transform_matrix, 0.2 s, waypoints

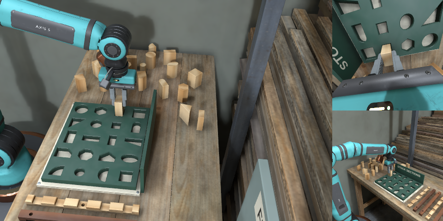R 542 -25 73, 0 0 -100, -100 4 0, 24. Camera 695 -863 791, 0 75 -67, 100 3 4
matrix: -0.043 -0.999 -0.004 0.542 -0.999 0.043 0.001 -0.025 0.000 0.004 -1.000 0.073; gripper: 0.024

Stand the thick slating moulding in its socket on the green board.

matrix: -0.043 -0.999 -0.004 0.542 -0.999 0.043 0.001 -0.024 -0.001 0.004 -1.000 0.066; gripper: 0.000
